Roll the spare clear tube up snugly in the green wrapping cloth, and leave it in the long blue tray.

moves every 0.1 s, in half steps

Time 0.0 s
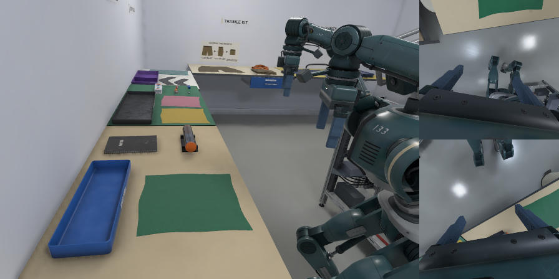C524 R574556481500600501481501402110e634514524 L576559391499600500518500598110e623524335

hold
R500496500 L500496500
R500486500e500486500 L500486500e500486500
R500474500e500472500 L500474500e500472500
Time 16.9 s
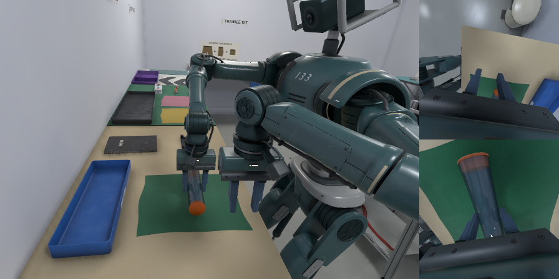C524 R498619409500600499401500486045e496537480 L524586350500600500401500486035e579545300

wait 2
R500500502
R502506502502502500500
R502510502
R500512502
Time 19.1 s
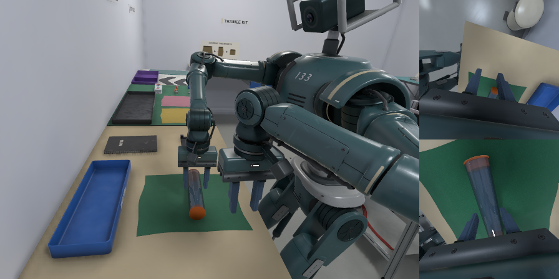C524 R499615410499600500401499487043e496536481 L524587351500600500404500474035e578545301

R535454545 L502510516500464500500
R553484569 L504512516500462500500
R562500581 L504512516500462500500
R564502581 L502510516500462500500
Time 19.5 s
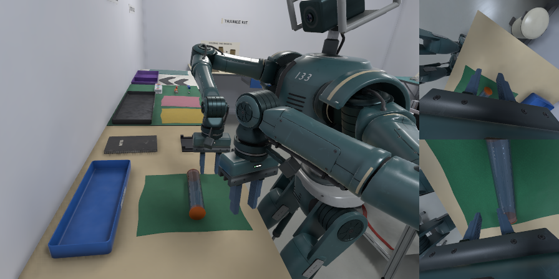C524 R510611424499600499401499487034e496530492 L525589354500600500414500448035e576546301

R562506579 L502510516500462500500
R557516573 L502510516500462498500
R541536551502498498500 L502510516500462498500
R523556528e496526506 L502510516500462500500
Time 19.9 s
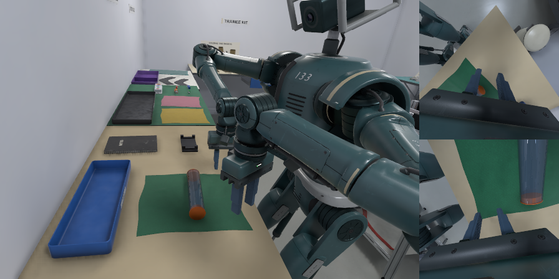C524 R521616438500600500401500486034e497531503 L525591358500600500432500426035e573548301

R508556512e496526490 L502512516500462500500
R502542502500500500500 L502512516500462500500
R500522500 L504510516500462500500
L504510516500462500500
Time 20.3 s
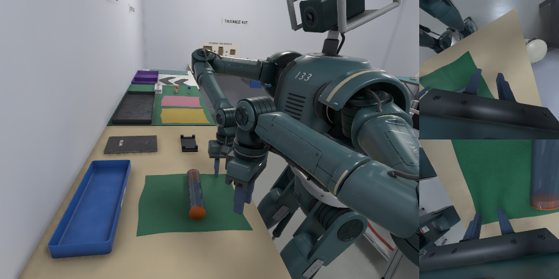C524 R521624438500600500401500486034e496535501 L526594361500600500455500411035e571549302

L504510516500460500500
L502510516500460500500
L502510516500462500500
L502512516500462500500
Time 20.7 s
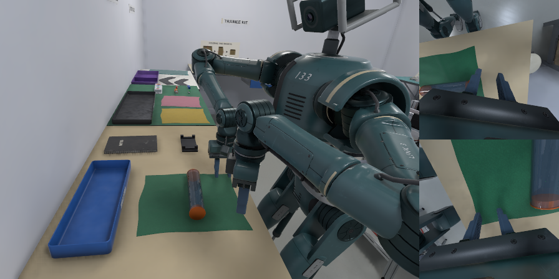C524 R521624438500600500401500486034e496535501 L526596365500600500482500402035e568551303

L502512516500462500500
L502510516500462498500
L504510516500462498500e486502504
L504510514500462500500
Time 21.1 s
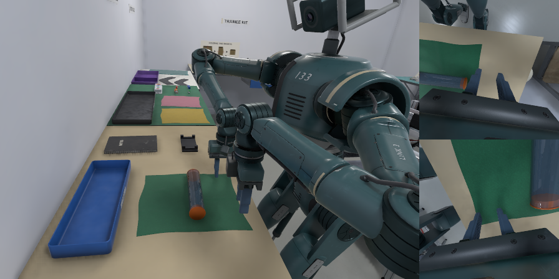C524 R521624438500600500401500486034e496535501 L527598368500600500510500401035e565553304

L502510514500462500500
R500502500 L502510516500462500500
L502510516500462500500
L502512516500462500500
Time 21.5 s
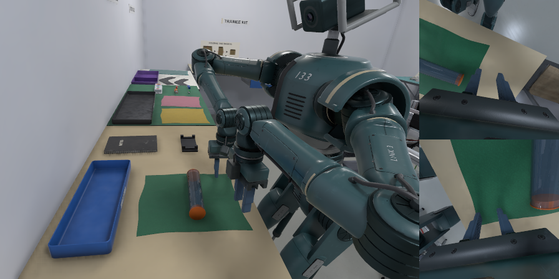C524 R521624438500600500401500486034e496535501 L527601371500600500538500407035e562554305

L502512516500462500500
L504510516500462500500
L504510516500460500500
L504510516500460498500
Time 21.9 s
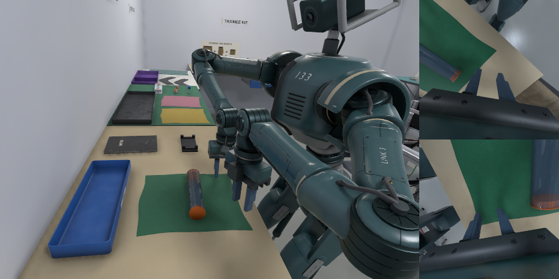C524 R521624438500600500401500486034e496535501 L528603375500600500562500422035e559557307

L502510516500462498500
L502510516500462500500
L502512514500462500500
L502512514500462500500
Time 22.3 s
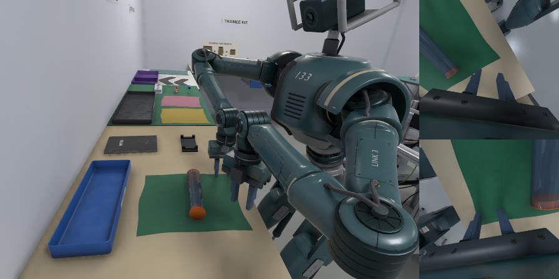C524 R521624438500600500401500486034e496535501 L528605378500600500581500442035e557560309

L502510514500462500500e486506510
L502510516500462500500
L502510514500462500500
L502510512500462498500
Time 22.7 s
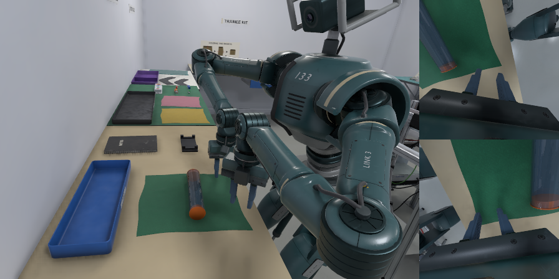C524 R521624438500600500401500486034e496535501 L528608381500600500594500467035e554562311

L502510512500462500500
L502510512500462500500
L502510510500462500500
L500510510500462500500
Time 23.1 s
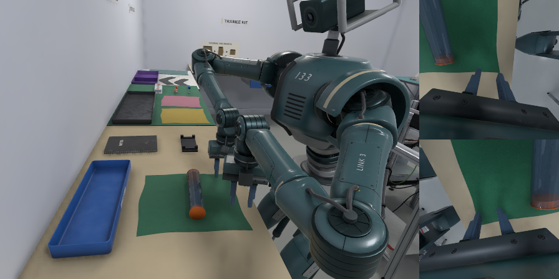C524 R521624438500600500401500486034e496535501 L528610383500600500600500495035e552565313

L502510510500464500500
L502516512500468500500e504544518
L502538516500480500500e510560522
L502556518
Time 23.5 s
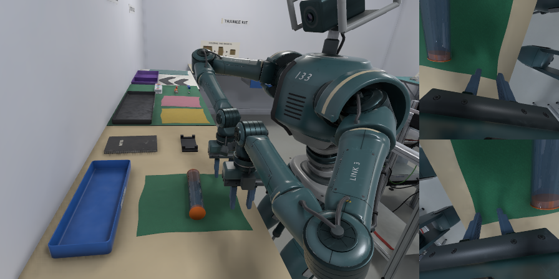C524 R521624438500600500401500486034e496535501 L529616386500600500599500514035e553573316

L502542512
L502516504500500500500
hold
hold
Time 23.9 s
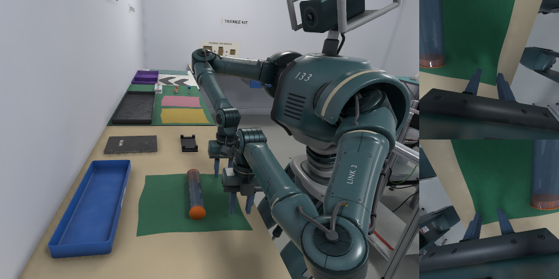C524 R521624438500600500401500486034e496535501 L529620387500600500599500514035e553576317

L500516500
L500530500
L500524500
hold
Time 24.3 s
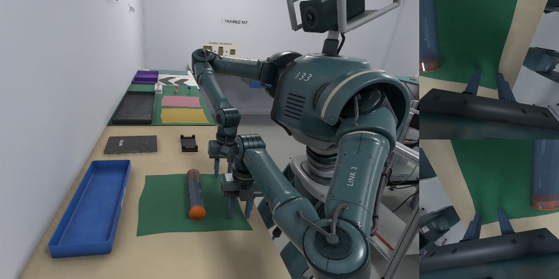C524 R521624438500600500401500486034e496535501 L529624387500600500599500514035e555577317

hold
hold
R504504500 L500504500
R512512502 L498514500500500498500
R514518502 L498518500
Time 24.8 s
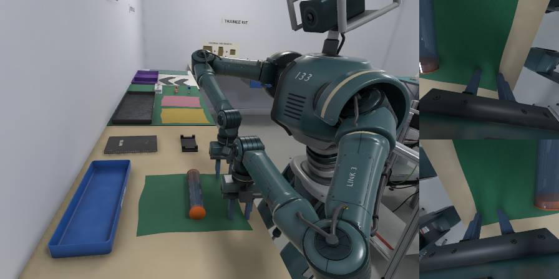C524 R523625439500600500401500486034e496536501 L529626387501600500599499514035e555578317

R508518500 L498518500
R502514500 L500516500
R500514500 L500512500
R500510500 L500510500
